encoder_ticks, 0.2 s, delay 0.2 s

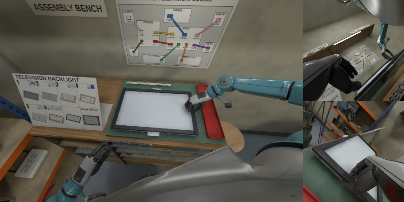R joints 45 76 -72 93 118 -43 -75, 379 -375 67, -1 0 -100, 39 92 -1, 19, tips 15 28 125, 21 61 126, 4 62 125. L joints 15 58 -79 111 -125 -44 154, 302 100 112, 56 -66 -50, -33 38 -87, 20, tips 15 -29 124, 21 -64 125, 4 -64 125. Torso joints 391. Base. Head -20 52. Camera 113 -25 621, 58 -21 -79, -34 -94 0
2557,2915,1234,3108,3386,1558,1197,19,15,28,125,21,61,126,4,62,125,2220,2707,1144,3315,625,1543,3802,20,15,-29,124,21,-64,125,4,-64,125,391,0,0,2048,1821,2639

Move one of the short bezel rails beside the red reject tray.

2562,2921,1237,3112,3384,1551,1204,0,18,57,115,20,45,119,4,52,121,2220,2706,1144,3315,625,1543,3802,20,15,-29,125,21,-64,125,4,-64,126,391,0,0,2048,1823,2638
